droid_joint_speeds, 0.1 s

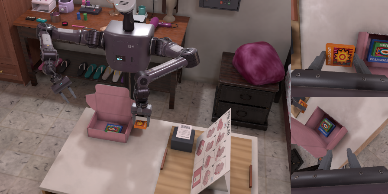R joints 131 70 -124 108 -60 35 -86, 485 -234 209, 12 55 -82, 70 -64 -32, 37. L joints 114 40 -116 106 -72 9 -26, 496 179 113, 11 0 -99, 0 -100 0, 69. Torso joints 728. Base. Camera 1872 488 1450, -76 -16 -63, -21 98 1

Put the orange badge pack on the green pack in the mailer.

[0.02, 0.67, 0.04, 0.24, 0.31, 0.65, -1.19, 0.65, -0.09, -0.79, 0.09, -0.41, 0.02, 0.30, 0.40, 0.39, 0.010, 0.000, 0.000, 0.00]
